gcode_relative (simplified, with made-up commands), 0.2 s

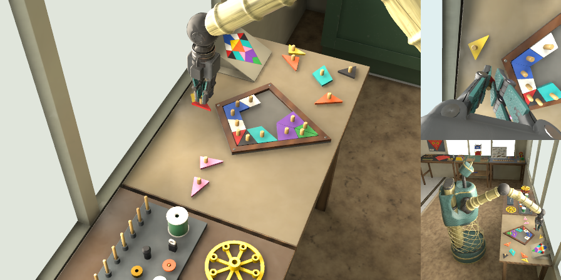R 849 -447 80, 1 1 -100, -97 25 -1, 11. Base. Camera 522 787 1281, 16 -65 -74, -97 -23 -2

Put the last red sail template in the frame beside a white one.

G91 G1 X-23.5 Y-20.4 Z1.4 A0.1 B0.3 C16.9 S6.9
